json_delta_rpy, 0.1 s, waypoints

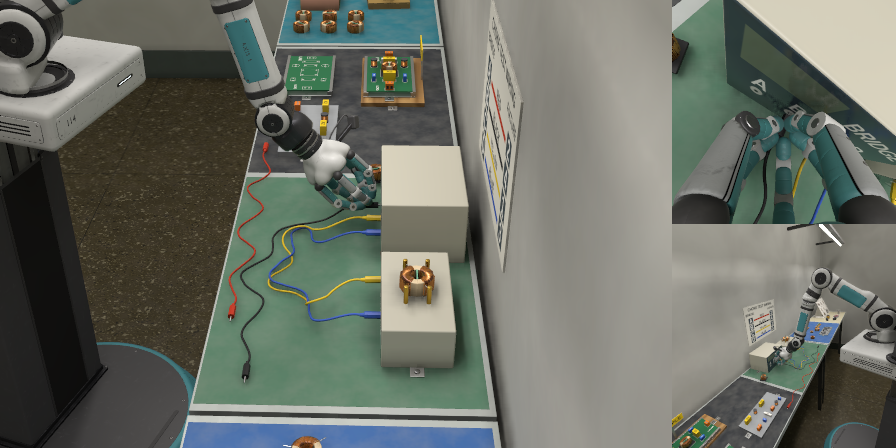R 638 210 60, 64 22 -73, 9 -97 -21, 13, tips 0 -14 147, 13 -5 147, 9 11 147, -9 12 147, -14 -4 147. Base. Camera 1148 -1272 1037, -30 78 -55, 94 35 -1

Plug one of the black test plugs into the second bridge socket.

{"arm": {"position": {"x": 2.9, "y": 0.9, "z": 1.0}, "rotation": {"roll": 0.3, "pitch": -0.7, "yaw": -0.3}, "grip": 0.06, "thumb": {"thumb_x": 0.0, "thumb_y": 0.6, "thumb_z": -0.3}, "index": {"index_x": -0.1, "index_y": 0.0, "index_z": 0.0}, "middle": {"middle_x": -0.1, "middle_y": 0.0, "middle_z": 0.0}, "ring": {"ring_x": 2.6, "ring_y": -4.6, "ring_z": -2.0}, "little": {"little_x": 5.0, "little_y": 1.0, "little_z": -2.0}}, "base": {"forward": 0.1, "left": 0.0, "turn_left": 0.0}}
